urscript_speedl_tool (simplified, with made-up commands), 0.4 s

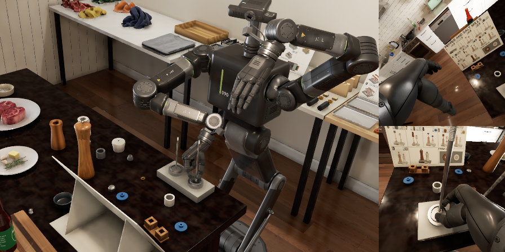R 88 992 1257, 16 87 -47, -95 0 -31, 2, tips 16 35 124, 16 59 126, 7 45 62, -10 43 56, -22 42 50. L 200 566 1087, 0 100 0, 70 0 72, 96, tips 15 12 123, 21 -106 124, 4 -106 125, -13 -107 122, -28 -104 102. Base. Camera 1056, 3 52 85, 100 -7 0

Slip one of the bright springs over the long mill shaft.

right: speedl(in_tool([0.000, 0.000, 0.000, 0.00, 0.00, 0.00]), a=5)
right: rq_move(235)
right: set_thumb([0.000, -0.011, 0.001])
right: set_index([0.000, 0.009, 0.000])
right: set_middle([0.000, 0.000, 0.000])
right: set_ring([0.000, 0.000, 0.000])
right: set_little([0.000, 0.000, 0.000])
left: speedl(in_tool([0.000, 0.000, 0.000, 0.00, 0.00, 0.00]), a=5)
left: rq_move(0)
left: set_thumb([0.000, 0.000, 0.000])
left: set_index([0.000, 0.000, 0.000])
left: set_middle([0.000, 0.000, 0.000])
left: set_ring([0.000, 0.000, 0.000])
left: set_little([0.000, 0.000, 0.000])
set_base([0.000, 0.000, 0.000])
